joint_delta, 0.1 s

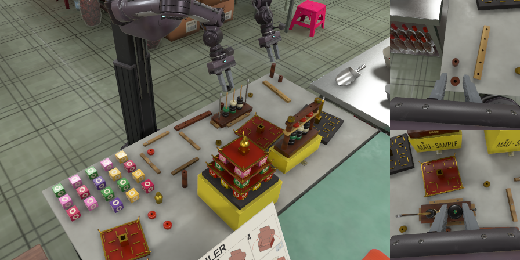R joints 112 14 -120 116 -74 -18 31, 469 -86 997, 47 -18 -86, -35 -93 0, 28. L joints 97 77 -122 106 -35 -8 -86, 523 343 928, 47 -17 -87, -35 -94 0, 31. Torso joints 793. Base. Camera 933 -1152 1812, -37 64 -67, 86 50 0

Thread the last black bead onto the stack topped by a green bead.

R500504498503501497499472 L499499501503500497503500 B500500500
